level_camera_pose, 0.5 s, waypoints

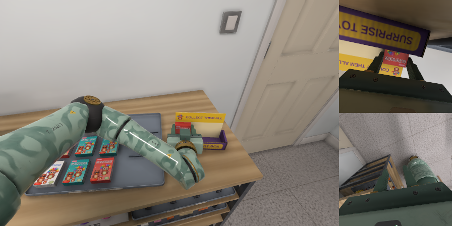R 459 410 146, 0 100 0, 8 0 -100, 39. L 50 437 415, 3 26 96, -100 0 3, 58. Base. Head 22 41. Camera 506, 0 66 75, 100 0 0
R615602286500600500508500400039 L513609354503526596400500503058 B500500500 E500500

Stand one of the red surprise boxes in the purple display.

R615602286500600500509500400039 L512611354502526596400500503055 B500500499
